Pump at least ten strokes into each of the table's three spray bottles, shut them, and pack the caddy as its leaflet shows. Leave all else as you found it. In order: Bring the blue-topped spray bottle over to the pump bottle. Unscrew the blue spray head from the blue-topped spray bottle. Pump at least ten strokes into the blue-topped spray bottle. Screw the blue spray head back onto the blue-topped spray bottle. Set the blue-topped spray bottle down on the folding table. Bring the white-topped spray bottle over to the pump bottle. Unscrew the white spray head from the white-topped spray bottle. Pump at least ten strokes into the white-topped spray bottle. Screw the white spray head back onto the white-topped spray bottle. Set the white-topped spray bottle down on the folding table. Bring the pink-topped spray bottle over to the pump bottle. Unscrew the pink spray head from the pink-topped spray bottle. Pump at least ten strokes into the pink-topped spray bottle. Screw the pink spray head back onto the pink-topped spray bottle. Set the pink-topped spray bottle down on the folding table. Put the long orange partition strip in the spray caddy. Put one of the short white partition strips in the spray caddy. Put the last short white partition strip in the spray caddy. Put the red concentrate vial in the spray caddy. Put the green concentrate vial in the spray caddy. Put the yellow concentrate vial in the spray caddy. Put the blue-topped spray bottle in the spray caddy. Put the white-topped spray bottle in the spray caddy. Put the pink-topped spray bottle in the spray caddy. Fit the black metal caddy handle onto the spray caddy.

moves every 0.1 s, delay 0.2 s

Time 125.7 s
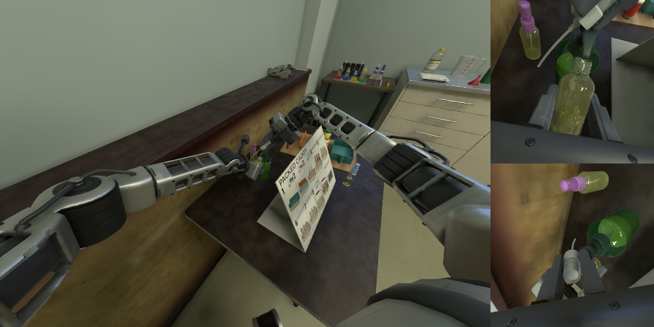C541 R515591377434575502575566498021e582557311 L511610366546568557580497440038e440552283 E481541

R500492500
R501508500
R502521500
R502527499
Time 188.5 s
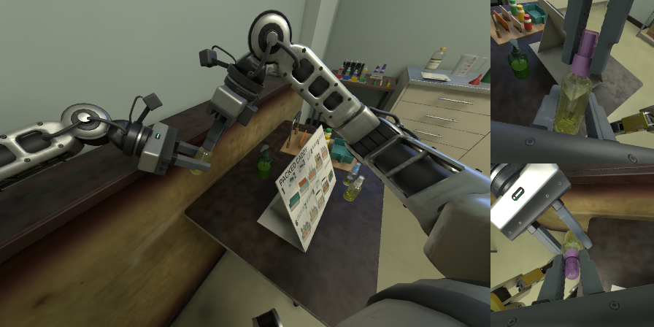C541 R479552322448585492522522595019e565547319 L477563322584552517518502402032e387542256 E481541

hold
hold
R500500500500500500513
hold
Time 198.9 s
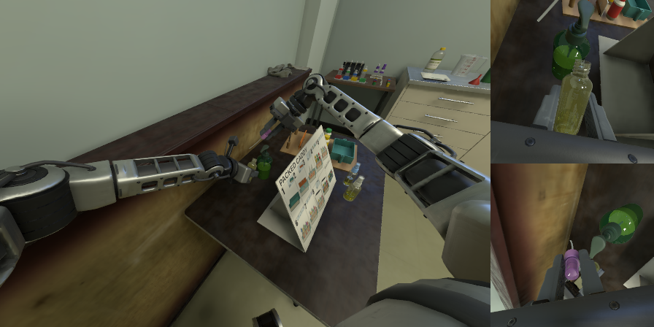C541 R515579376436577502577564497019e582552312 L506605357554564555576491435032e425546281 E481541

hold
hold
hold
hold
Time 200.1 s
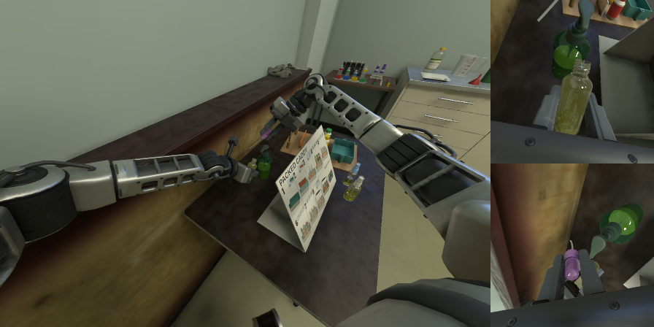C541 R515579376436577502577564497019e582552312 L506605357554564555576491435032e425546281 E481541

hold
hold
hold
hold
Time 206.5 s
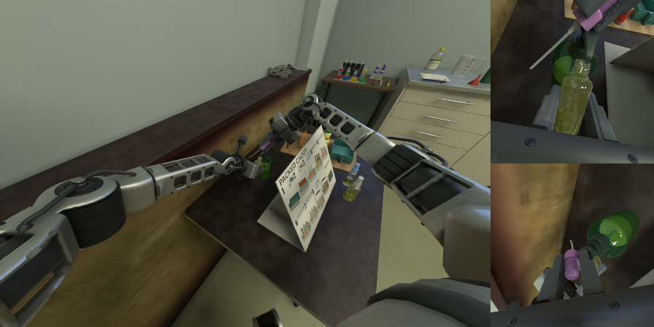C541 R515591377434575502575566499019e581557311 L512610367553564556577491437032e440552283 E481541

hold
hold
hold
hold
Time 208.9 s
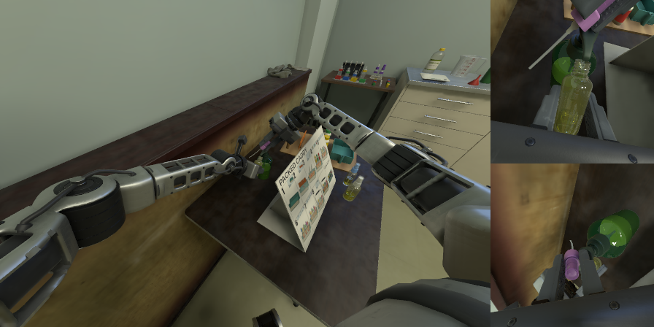C541 R515591377434575502575566498019e581557311 L512610366553564556577491437032e440552283 E481541

R500492499
R500508499
R501521500
R503527500
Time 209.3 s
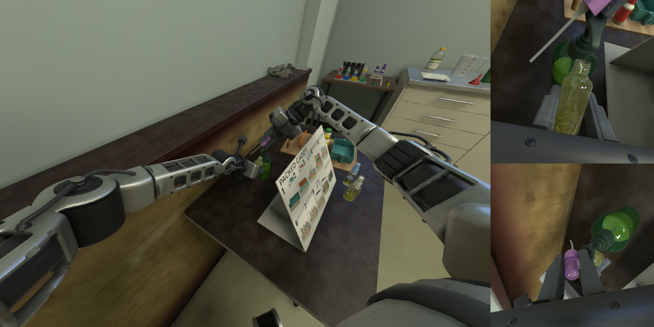C541 R515587377435576502576565498019e581555311 L512610366553564555577491437032e440552282 E481541

R503524500
R501506500
R500492500
R500487500
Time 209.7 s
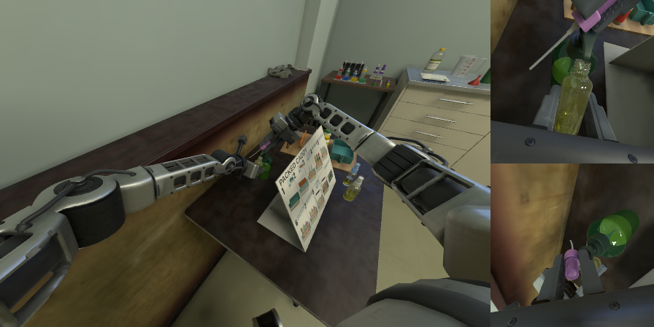C541 R516591377434575502575566498019e581557311 L512610366553564556577491437032e440552283 E481541

R500492500
R500508500
R501521500
R502527500
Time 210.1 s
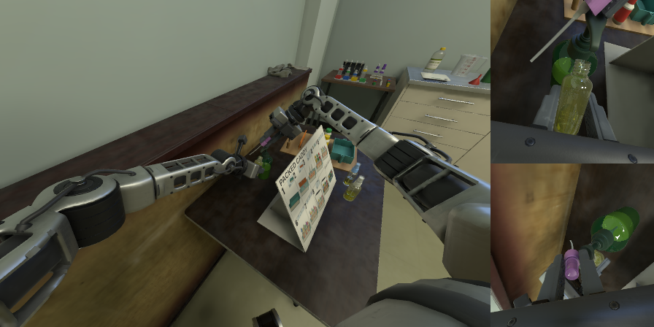C541 R515587377435576502576565498019e581555311 L512610366553564555577491437032e440552282 E481541

R502524500
R501506500
R500492500
R499487500
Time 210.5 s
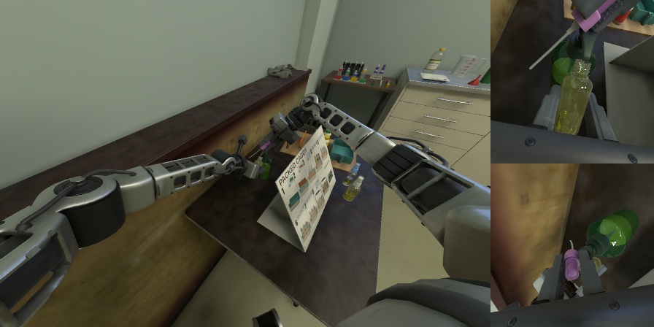C541 R516591377434575502575566498019e581557311 L512610366553564556577491437032e440552283 E481541

R499492500
R500508500
R502521500
R503527499
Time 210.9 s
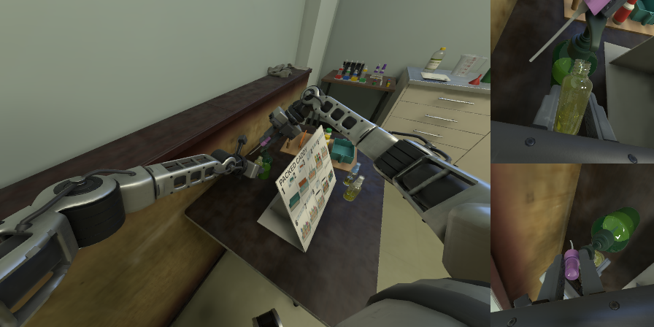C541 R515587377435576502576565498019e581555311 L512610366553564555577491437032e440552282 E481541

R503524500
R501506500
R500492499
R500487499
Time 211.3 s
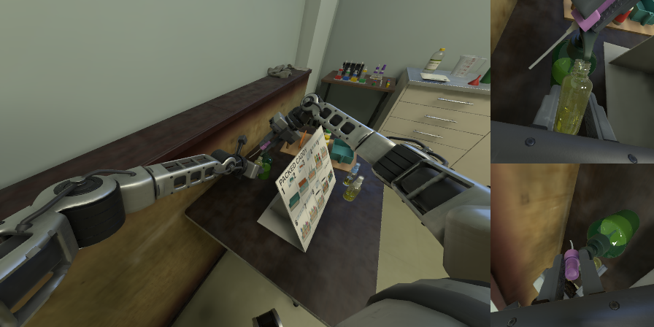C541 R515591377434575502575566498019e581557311 L512610366553564556577491437032e440552283 E481541

R500492500
R501508500
R501521500
R502526499
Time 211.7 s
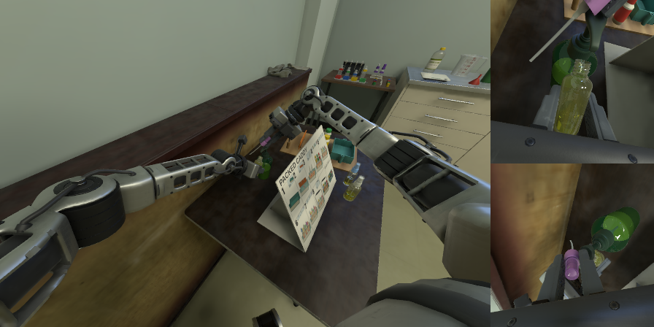C541 R515587377435576502576565498019e581555311 L512610366553564555577491437032e440552282 E481541

R503524500
R501507500
R500492499
R500487499
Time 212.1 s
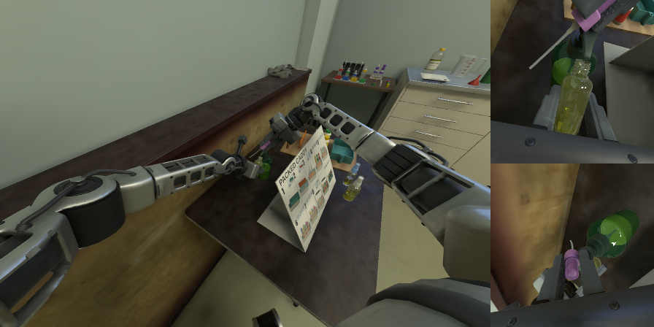C541 R516591377434575502575566498019e581557311 L512610366553564556577491437032e440552283 E481541

R500492500
R500508500
R501520500
R502524499
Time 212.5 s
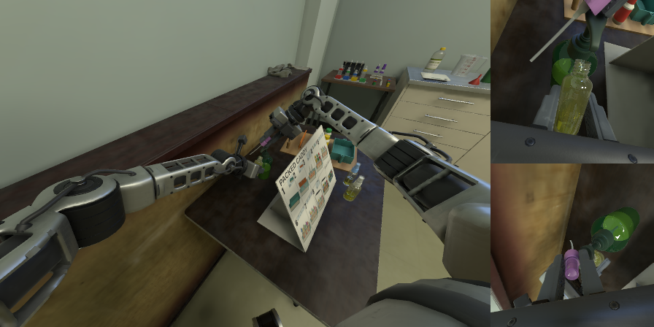C541 R515587377435576502576565498019e581555311 L512610366553564555577491437032e440552282 E481541

R502521500
R502516500
R502514499
hold
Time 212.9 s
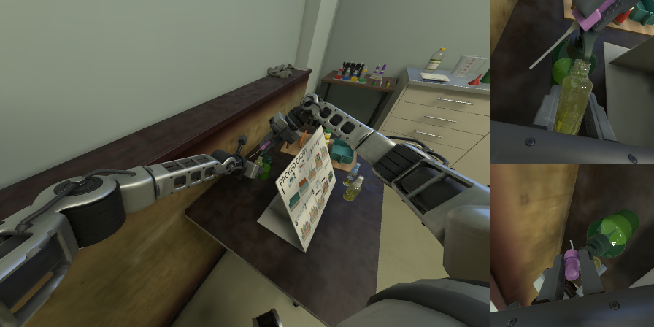C541 R516591377434575502575566498019e581557311 L512610366553564556577491437032e440552283 E481541

hold
hold
hold
hold
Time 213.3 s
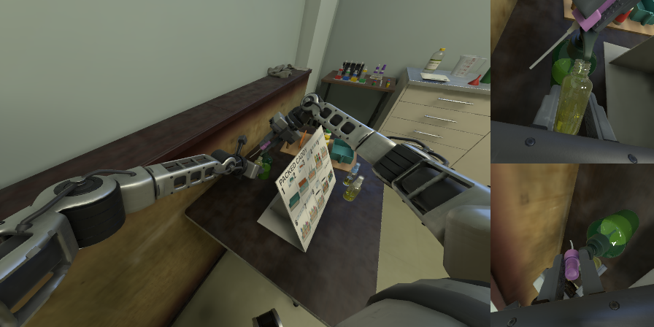C541 R516591377434575502575566499019e581557311 L512610366553564556577491437032e440552283 E481541

hold
hold
hold
hold
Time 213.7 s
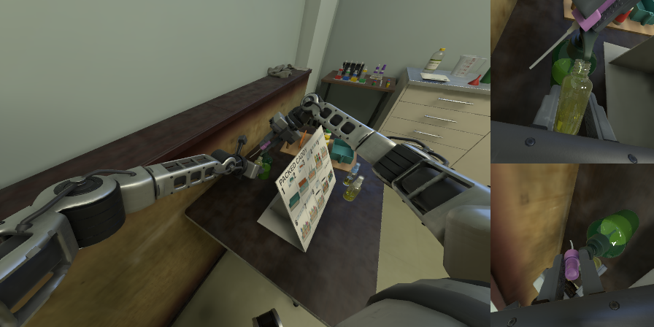C541 R516591377434575502575566499019e581557311 L512610366553564556577491437032e440552283 E481541

hold
hold
hold
hold
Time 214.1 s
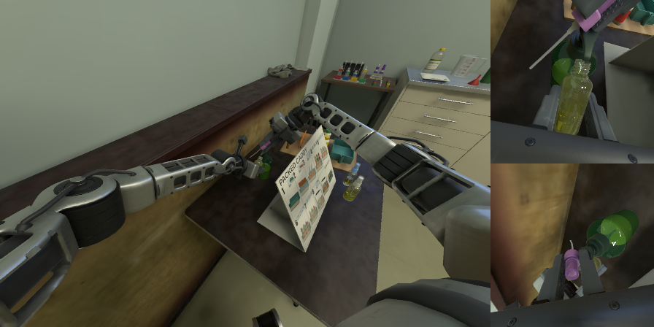C541 R516591377434575502575566499019e581557311 L512610366553564556577491437032e440552283 E481541

hold
hold
hold
hold
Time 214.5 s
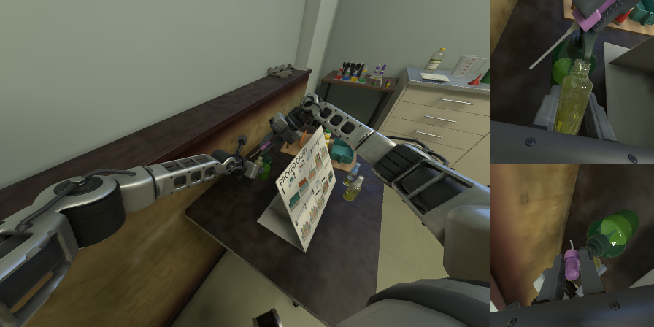C541 R516591377434575502575566499019e581557311 L512610366553564556577491437032e440552283 E481541

hold
hold
hold
hold
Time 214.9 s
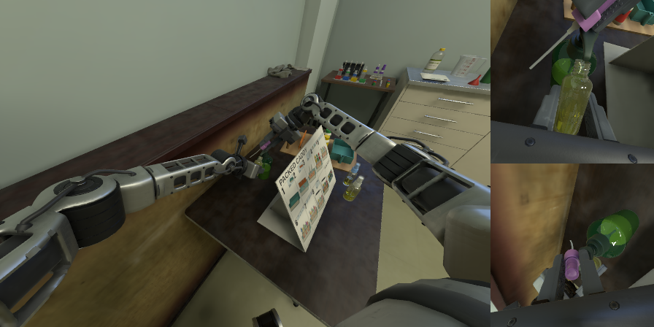C541 R516591377434575503575566499019e581557311 L512610366553564556577491437032e440552283 E481541

R501502499 L501501502
R500492499
R499488500
R499493500
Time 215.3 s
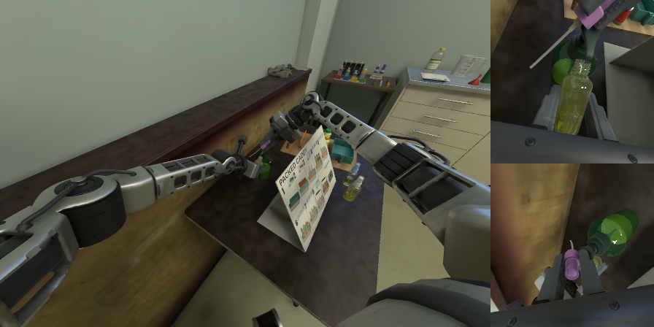C541 R516589377434576502575566498019e582557311 L512610367553564555577491437032e440552282 E481541

R500508500
R502521500
R503527499
R503524500
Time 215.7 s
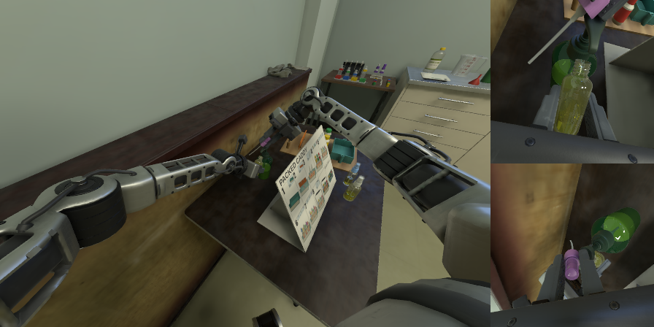C541 R515588377435576502576565498019e581555311 L512610366553564555577491437032e440552282 E481541

R502506500
R501492499
R500487500
R500492500
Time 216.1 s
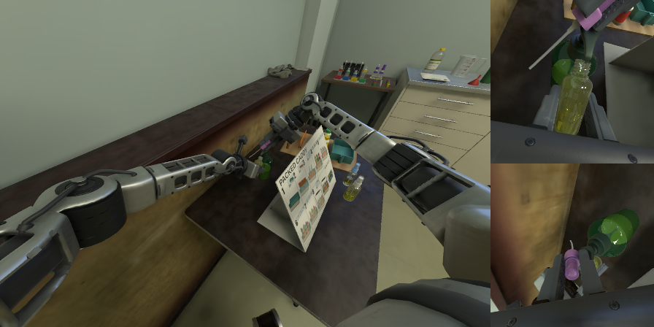C541 R515590377434575502575566498019e581557311 L512610367553564555577491437032e441552283 E481541

R500508500
R501521500
R503526499
R503524500
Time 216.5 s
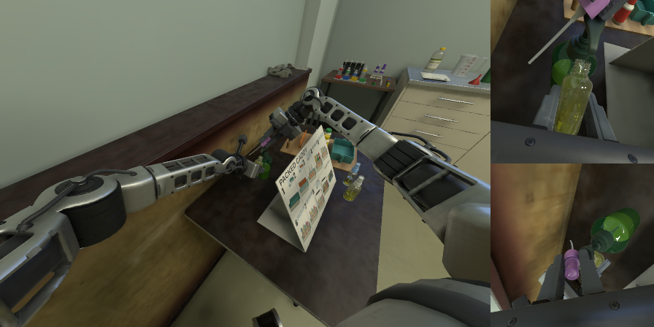C541 R515588377435576502576565498019e581555311 L512610366553564555577491436032e440552282 E481541

R501506499
R500492499
R500487500
R500492500
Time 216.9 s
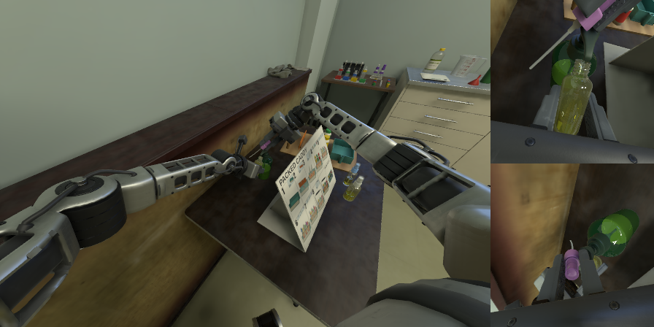C541 R516590377434575502575566498019e582557311 L512610367553564555577491437032e441552283 E481541

R500508500
R501521500
R503526499
R502523499
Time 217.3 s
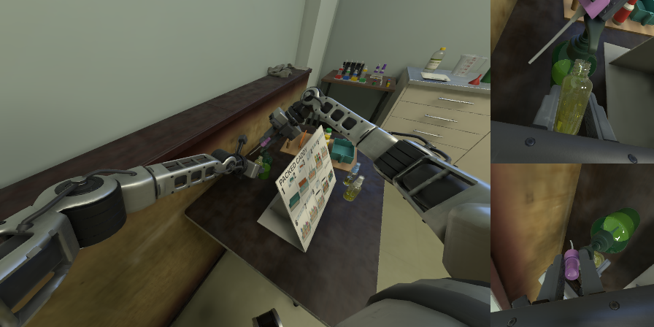C541 R515588377435576502576565498019e581555311 L512610366553564555577491437032e440552282 E481541

R501506499
R500492499
R499487500
R499492500
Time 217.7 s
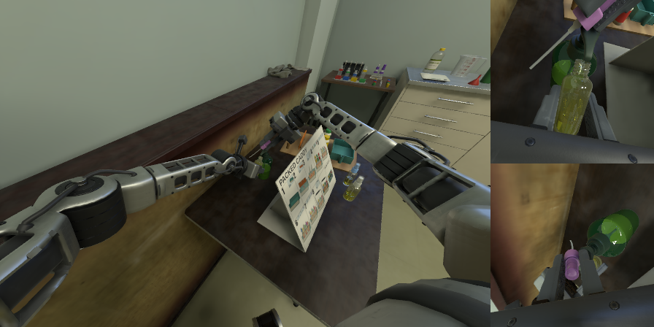C541 R516590377434575502575566498019e582557311 L512610367553564555577491437032e440552283 E481541

R500508500
R502521500
R503526499
R503523499
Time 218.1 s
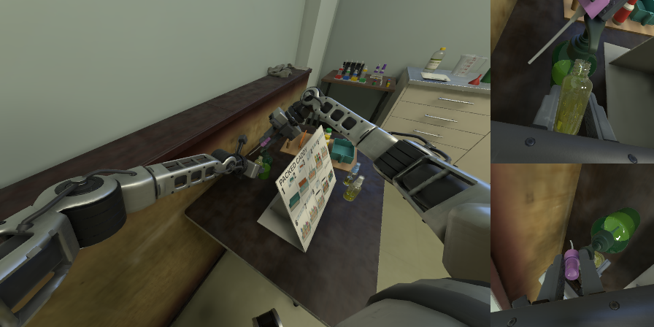C541 R515588377435576502576565498019e581555311 L512610366553564555577491437032e440552282 E481541

R502506499
R501492500
R499487500
R500492499
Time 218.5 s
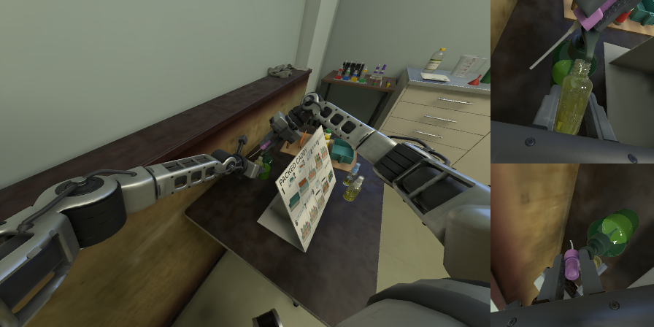C541 R516590377434575502575566498019e582557311 L512610367553564555577491437032e441552283 E481541

R501508500
R502520500
R502523500
R502521500
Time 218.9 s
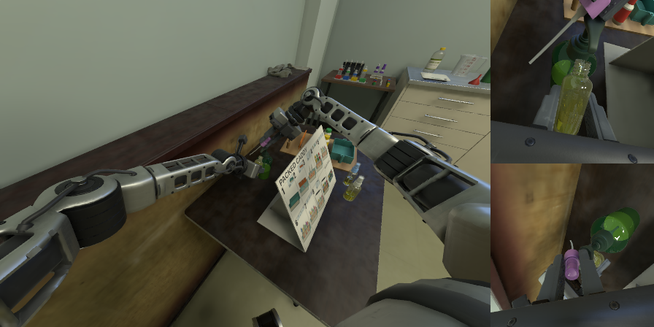C541 R515588377435576502576565498019e582555311 L512610366553564555577491437032e440552282 E481541

hold
R502514500
hold
hold
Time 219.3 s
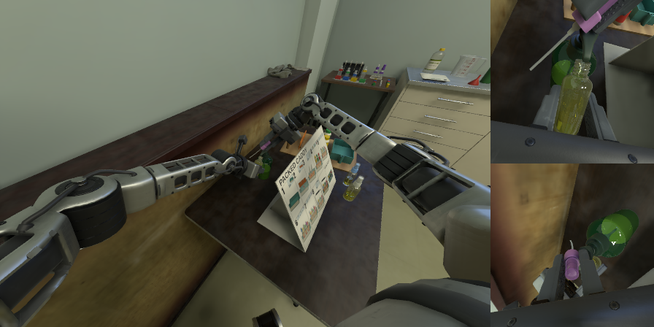C541 R516591377434575502575566498019e582557311 L512610367553564556577491437032e441552283 E481541

hold
hold
hold
hold
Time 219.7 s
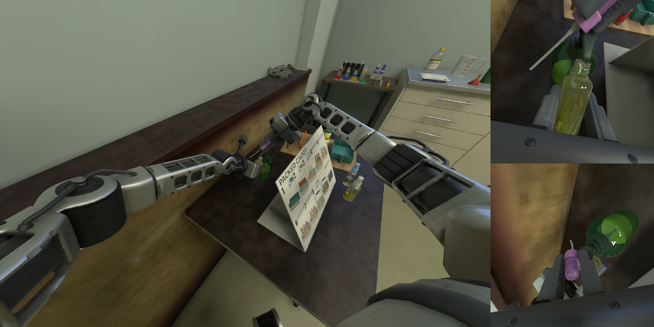C541 R516591377434575502575566498019e582557311 L512610367553564556577491437032e441552283 E481541

hold
hold
hold
hold
